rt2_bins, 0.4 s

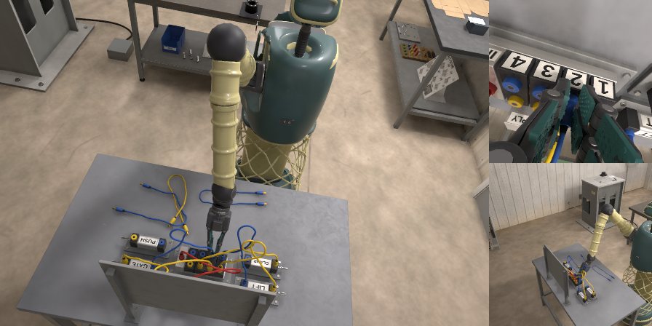R 767 -251 87, 58 -5 -81, 8 100 0, 13. Base. Camera 1301 -244 1299, -61 5 -79, -6 99 11

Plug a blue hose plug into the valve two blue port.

0 128 128 128 128 128 128 191 128 128 128
